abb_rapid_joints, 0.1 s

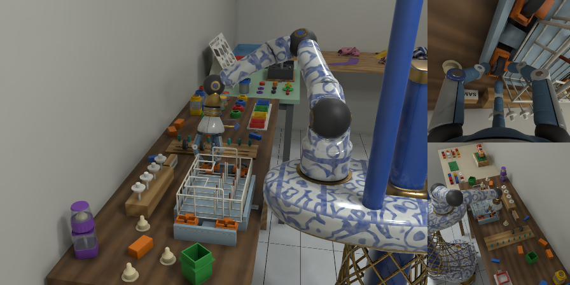R joints -103 -61 -106 116 -54 57 -65, 438 -103 73, 1 26 -97, 5 96 26, 37, tips 0 -27 147, 23 14 147, -23 13 147. Torso joints 582. Base. Camera 122 1087 686, 22 -89 -41, -97 -24 -1
MoveAbsJ [-102.7,-61.4,-106.5,116.0,-53.9,57.1,-64.9], vmax, fine, tool0;
g_MoveTo 37.3;
Set_thumb [0.0,-26.6,147.2];
Set_index [23.1,13.6,146.6];
Set_middle [-23.1,13.1,146.8];
Set_torso [582.4];
Set_base [0.0,0.0,0.0];

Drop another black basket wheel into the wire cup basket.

MoveAbsJ [-101.1,-60.1,-104.1,115.1,-51.6,59.5,-66.0], vmax, fine, tool0;
g_MoveTo 53.8;
Set_thumb [0.0,-35.6,147.2];
Set_index [31.1,17.6,146.6];
Set_middle [-31.1,18.1,146.8];
